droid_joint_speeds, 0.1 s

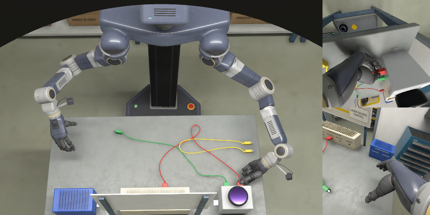R joints 93 52 -56 101 79 -90 -1, 401 -401 148, 0 37 -93, 100 0 0, 96, tips 15 -12 123, 21 106 124, 4 106 125, -13 107 122, -28 104 102. L joints 63 59 -68 51 101 -79 100, 580 356 51, 53 -85 -8, 11 -3 99, 5, tips 13 -37 124, 24 -58 125, 4 -57 126, -10 -43 56, -22 -42 51. Torso joints 580. Base. Camera 1004 -2 1866, -40 0 -92, -1 100 0

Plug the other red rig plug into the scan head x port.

[0.01, 0.00, 0.00, 0.01, 0.00, -0.01, 0.00, 0.00, 0.000, 0.000, 0.000, 0.000, 0.000, 0.000, 0.000, 0.000, 0.000, 0.000, 0.000, 0.000, 0.000, 0.000, 0.000, 0.06, -0.03, -0.01, 0.06, -0.02, -0.01, 0.00, 1.00, 0.000, 0.000, 0.000, 0.000, 0.000, 0.000, 0.000, 0.000, 0.000, 0.000, 0.000, 0.000, 0.000, 0.000, 0.000, 0.000, 0.000, 0.000, 0.00]
